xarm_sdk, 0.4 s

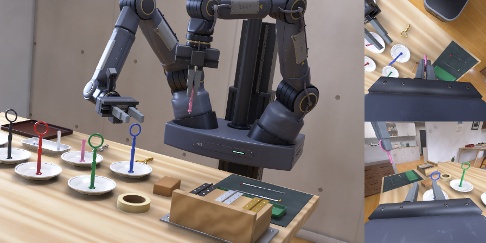R 555 -154 933, 55 83 -11, 84 -55 1, 34. L 517 -9 1023, 0 0 -100, -39 92 0, 4. Camera 1753 424 1223, -92 -34 -21, -36 92 12
right.set_servo_cartesian([554.7, -154.1, 932.9, 174.8, -83.8, 61.9])
right.set_gripper_position(264)
left.set_servo_cartesian([516.5, -9.4, 1023.3, -179.8, 0.2, -156.9])
left.set_gripper_position(30)

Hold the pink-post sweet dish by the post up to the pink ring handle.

right.set_servo_cartesian([591.0, -241.4, 904.9, 177.3, -76.9, 42.1])
left.set_servo_cartesian([516.2, -9.7, 1022.9, -179.7, 0.1, -109.0])
left.set_gripper_position(0)
